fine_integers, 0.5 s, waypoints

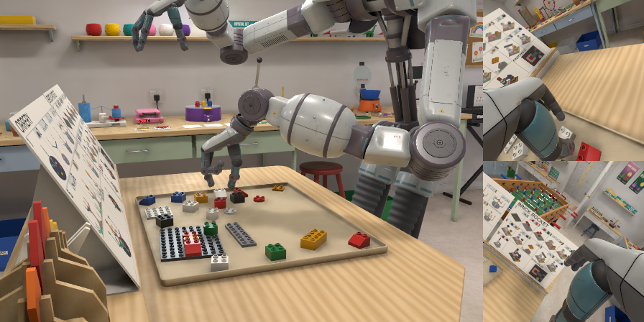R 650 -300 427, 0 0 -100, 100 0 0, 119, tips 21 -14 152, 30 130 154, 6 130 155. L 578 -19 48, 0 0 -100, -70 72 0, 23, tips 21 -28 153, 22 -89 154, 9 -54 92. Camera 1064 1140 390, -42 -88 -22, -90 43 -1
65020,-30045,42728,22180,22211,-35,11900,2130,-1356,15192,2994,12959,15360,574,13028,15451,57838,-1875,4822,-11773,29114,69,2328,2112,-2777,15313,2205,-8897,15445,884,-5392,9237

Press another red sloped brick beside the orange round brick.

65031,-30040,42733,22180,22210,-36,11900,2124,-1353,15192,2996,12954,15362,572,13022,15453,57511,-1907,3260,-11775,29101,57,2306,2124,-2762,15316,2177,-8878,15437,881,-5403,9260
